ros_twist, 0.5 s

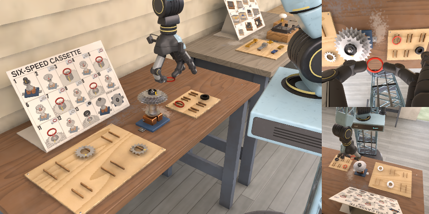R 542 -13 168, -4 2 -100, -25 -97 0, 35, tips 0 -31 158, 30 114 166, 0 27 160, -30 113 166. Camera 19 995 693, 42 -76 -50, -87 -49 0

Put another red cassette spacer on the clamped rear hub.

twist: {linear: {x: 0.077, y: 0.105, z: -0.037}, angular: {x: 0.00, y: 0.01, z: 0.16}}
gripper: {position: 0.031}
thumb: {thumb_x: 0.000, thumb_y: 0.000, thumb_z: 0.000}
index: {index_x: 0.000, index_y: 0.000, index_z: 0.000}
middle: {middle_x: 0.000, middle_y: 0.000, middle_z: 0.000}
ring: {ring_x: 0.000, ring_y: 0.000, ring_z: 0.000}
